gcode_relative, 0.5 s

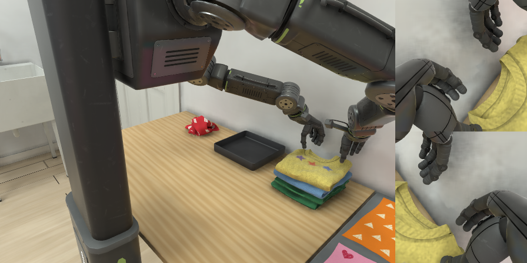R 593 -183 873, -1 9 -100, 90 43 3, 43, tips 12 12 104, 18 67 105, 4 67 105, -11 67 102, -23 68 92. L 582 -78 873, 1 -9 -100, -97 25 -3, 42, tips 13 -12 104, 18 -67 105, 3 -67 105, -11 -67 102, -23 -69 92. Base. Camera -219 -546 1311, 52 74 -42, 81 -58 -1

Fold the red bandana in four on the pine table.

T1 G91 G1 X-26.1 Y-3.4 Z35.4 A0.0 B0.0 C0.0 S42.5
T2 G91 G1 X-25.2 Y10.2 Z33.3 A0.0 B-0.1 C-1.2 S42.8
